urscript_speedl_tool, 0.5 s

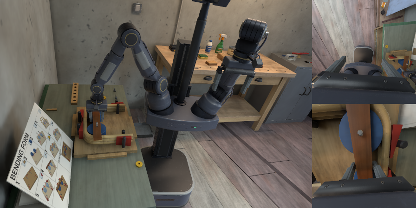R -222 780 963, -2 100 1, -96 -2 -27, 52. L 345 342 713, 0 100 0, -100 0 -9, 110. Base. Camera 1601, 9 54 84, 99 -16 0

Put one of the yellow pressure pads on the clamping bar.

speedl(in_tool([0.014, -0.008, -0.097, 0.00, 0.00, 0.00]), a=5) # right
rq_move(135) # right
speedl(in_tool([0.000, 0.000, 0.000, 0.00, 0.00, 0.00]), a=5) # left
rq_move(0) # left
set_base([0.000, 0.000, 0.000])
